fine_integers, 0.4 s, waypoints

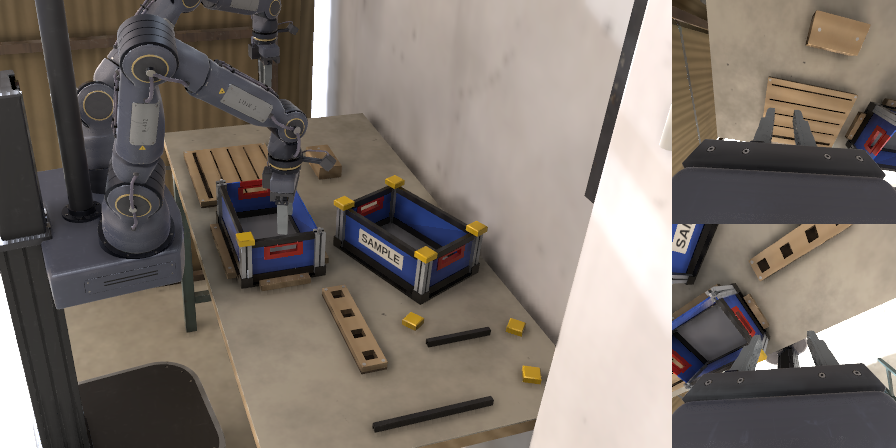R 341 -301 224, 0 0 -100, -49 -87 0, 65. L 561 399 223, 0 0 -100, -1 -100 0, 26. Base. Camera -169 -1551 1086, 38 75 -54, 90 -42 4
34067,-30142,22388,-30372,7998,-64,6536,56092,39903,22258,31411,-145,28,2587,0,0,0

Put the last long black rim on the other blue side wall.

34028,-30220,22386,-30364,7986,-59,6536,56057,39820,22323,31403,-144,34,2587,1108,-11113,1609
